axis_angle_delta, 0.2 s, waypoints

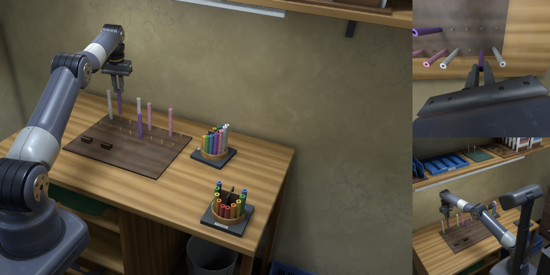R 722 165 157, 3 1 -100, -25 97 0, 13. Base. Camera -399 -630 831, 78 29 -55, 38 -93 5

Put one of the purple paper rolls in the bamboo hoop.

position: -0.8 -1.8 4.1; rotation: 0.03 -0.91 0.41 0.1; gripper: 1.1
base: 0.0 0.0 0.0
